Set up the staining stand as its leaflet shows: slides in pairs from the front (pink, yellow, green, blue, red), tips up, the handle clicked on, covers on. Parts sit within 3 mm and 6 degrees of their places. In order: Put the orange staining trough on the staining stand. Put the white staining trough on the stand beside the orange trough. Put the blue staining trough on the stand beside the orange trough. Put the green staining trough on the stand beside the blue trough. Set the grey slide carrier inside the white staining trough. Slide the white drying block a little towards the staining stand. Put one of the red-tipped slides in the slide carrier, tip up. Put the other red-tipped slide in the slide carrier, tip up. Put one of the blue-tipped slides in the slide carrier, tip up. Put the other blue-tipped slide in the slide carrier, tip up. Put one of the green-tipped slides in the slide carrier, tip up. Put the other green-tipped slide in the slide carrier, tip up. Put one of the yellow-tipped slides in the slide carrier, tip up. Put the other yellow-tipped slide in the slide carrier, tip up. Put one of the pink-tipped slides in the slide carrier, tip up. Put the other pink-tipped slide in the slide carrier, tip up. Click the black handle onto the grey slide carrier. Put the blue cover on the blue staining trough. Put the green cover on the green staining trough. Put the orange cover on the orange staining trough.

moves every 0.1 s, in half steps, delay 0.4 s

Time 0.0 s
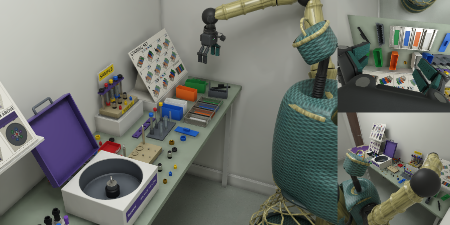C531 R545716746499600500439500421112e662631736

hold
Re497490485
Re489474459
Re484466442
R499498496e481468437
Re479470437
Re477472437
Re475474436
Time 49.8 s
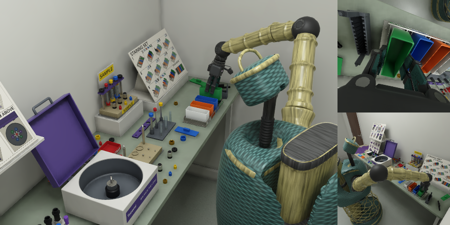C531 R549759741476597496458486410042e641651668

R496504501
R500506500500500502500
R502508498501500506500
R505508497502500509500
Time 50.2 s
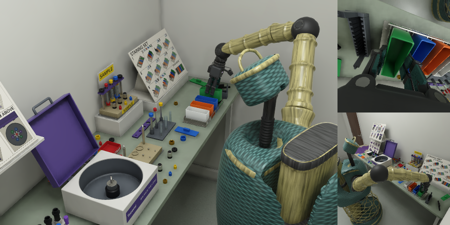C531 R549760742476597496458486410042e641652669

R502504498503500507500
R502502502503500505500
R502502500504500501500
R498504498506500499500
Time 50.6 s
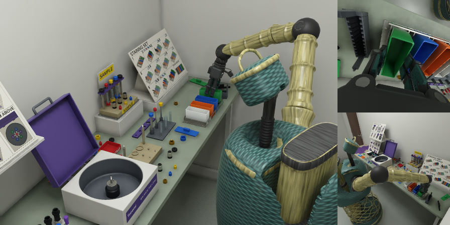C531 R549762742473596497458485410042e642653670

R499506494509500496500
R497508493511500494500
R497508493511500494500
R497508493509500496500
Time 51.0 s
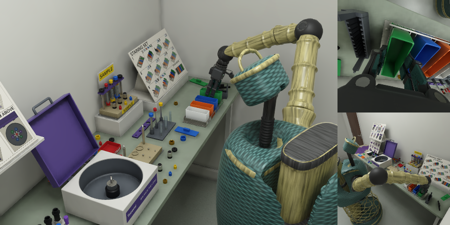C531 R550763742471596499458487410042e645654669

R499508496509500498500
R499506496507500497510
R498502498502500498508
hold
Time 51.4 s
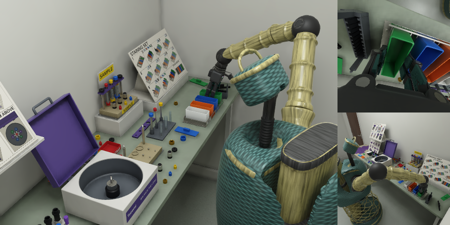C531 R549765741474596506458495409042e641649667

R498500500
hold
hold
hold
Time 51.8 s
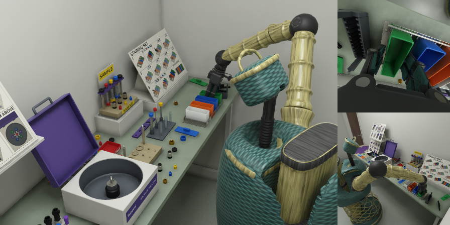C531 R549766740476597510458499409050e638647665

hold
hold
R502470500
R503440505500500498495
R504426521500498492500
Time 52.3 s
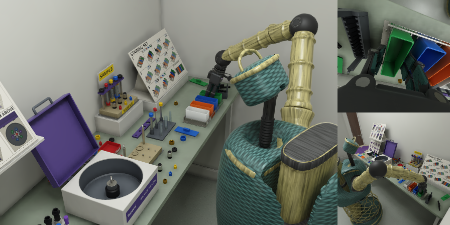C531 R549766740476597510458499409050e638647665

R502428543495494485490
R504442566492492480500e461514525
R510458579490490476493
R510478575490490476500
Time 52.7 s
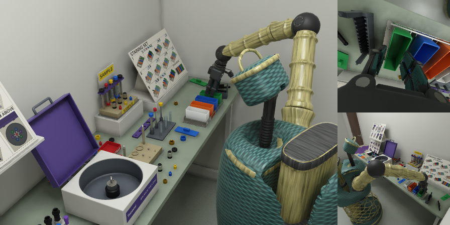C531 R550758741477597510458500409045e639645663

R507496562492492478500
R503518537
R503532517501498496500
R501522504
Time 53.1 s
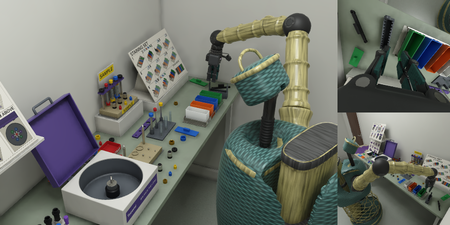C531 R552746756492600503464500407029e630647667

hold
hold
hold
hold
